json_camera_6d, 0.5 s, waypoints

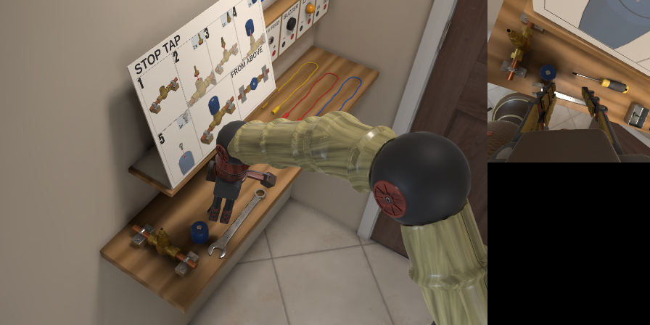R -50 94 1192, -15 47 87, 16 -86 49, 58. Camera 1040, 3 -67 -74
{"arm": {"position": [-0.050, 0.094, 1.192], "rotation": [-0.977, -0.209, -0.051, 0.158, -0.858, 0.489], "gripper": 0.058}}

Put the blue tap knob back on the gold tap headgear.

{"arm": {"position": [-0.088, 0.117, 1.179], "rotation": [-0.572, -0.804, 0.159, 0.798, -0.501, 0.336], "gripper": 0.057}}
